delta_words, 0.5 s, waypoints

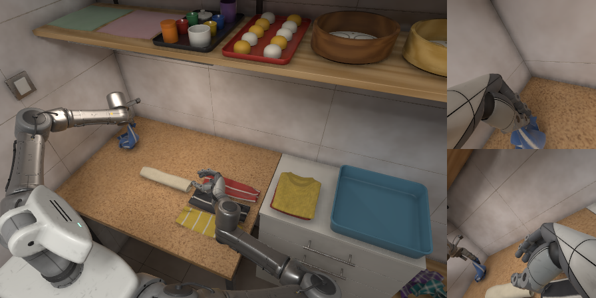R -143 816 685, -82 29 49, 52 0 86, 29, tips 15 28 134, 26 73 136, 7 73 135, -11 43 71. L -528 857 1118, 9 99 7, 53 1 -85, 0, tips 17 -44 134, 26 -55 136, 6 -59 133, -11 -47 60. Base. Camera 1806, -4 69 72, 100 5 0

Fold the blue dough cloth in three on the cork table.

R right 0 open 1t500499500i500500500m500500500r500500500 L left 5 up 51 near 60 tipnear 1 cw 2 tipleft 1t502483494i496512496m500502499r500500500 B500500500
